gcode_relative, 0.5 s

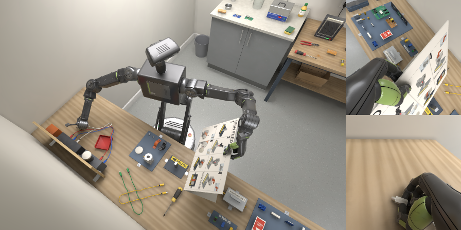R 387 -640 -5, 24 -34 -91, -81 -59 1, 0, tips 18 35 105, 19 56 107, 7 44 68, -10 40 61, -21 40 55. L 414 503 404, 22 -66 -72, -49 -71 50, 0, tips 22 -46 121, 23 -59 124, 6 -52 122, -10 -43 56, -22 -42 51. Base. Camera 823 412 1364, -48 -22 -85, -33 94 -5

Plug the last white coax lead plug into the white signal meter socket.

T1 G91 G1 X-0.1 Y-7.6 Z41.0 A4.5 B-1.2 C8.9 S0.0
T1 M100 (thumb) 1.6 11.2 -8.2
T1 M100 (index) 3.3 -8.9 -8.2
T1 M100 (middle) 0.0 0.1 -5.7
T1 M100 (ring) 0.2 1.0 -4.4
T1 M100 (little) -0.6 1.0 -2.8
T2 G91 G1 X0.2 Y-0.4 Z0.1
